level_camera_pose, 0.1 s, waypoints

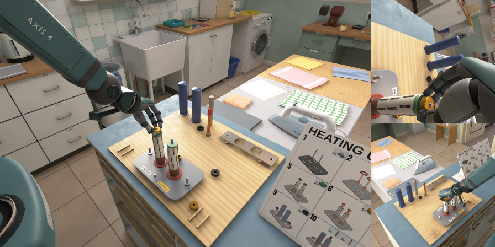R -103 408 521, 38 92 -7, 18 0 98, 21, tips 15 28 125, 24 63 126, 7 64 125. Base. Camera 592, -1 60 80, 100 2 0
R474602380538592493518500598021t500500500i500500500m500500500 B500500500

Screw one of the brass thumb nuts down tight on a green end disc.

R474602381538592493518500598006t500500499i500496500m500496500
